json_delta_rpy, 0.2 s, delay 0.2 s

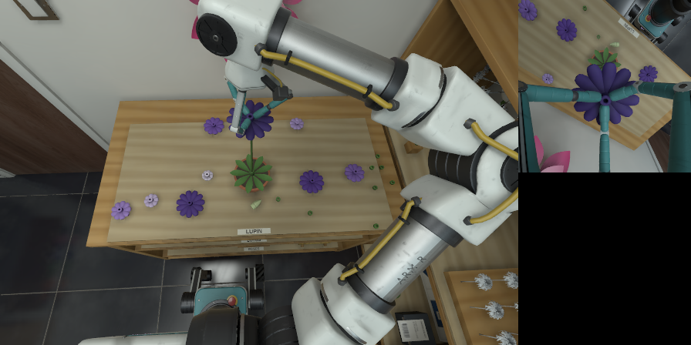R 508 -150 1117, 0 0 -100, -11 99 0, 12, tips 0 -12 167, 12 7 168, -10 6 167. Base. Camera 175 -148 1587, 40 -3 -91, -4 -100 2

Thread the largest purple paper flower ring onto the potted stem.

{"arm": {"position": {"x": 0.3, "y": 0.0, "z": -9.9}, "grip": 0.00}}
